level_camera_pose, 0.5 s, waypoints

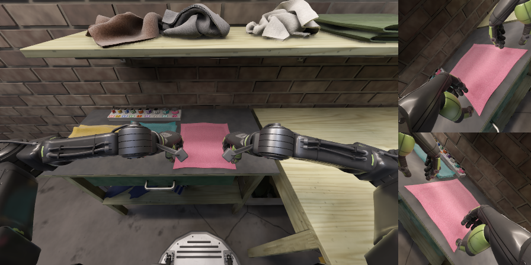R 115 417 293, -2 100 4, -33 -4 94, 34, tips 15 22 124, 21 71 126, 4 72 125, -13 72 122, -28 74 109. L -90 414 296, 1 100 5, -35 5 -94, 34, tips 15 -22 125, 21 -71 126, 4 -72 126, -13 -72 122, -28 -74 109. Base. Head 0 45. Camera 1279, 0 71 71, 100 0 0
R529604323498600504467496594034t500500500i500500500m500500500r500500500l500500500 L477603324501600505465505406034t500500500i500500500m500500500r500500500l500500500 B500500500 E500500

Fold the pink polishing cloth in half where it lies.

R528604323498600504467496594034i500500499l500501500 L476604324501600505465505406034t500501500r500499500l500499500 B500490500
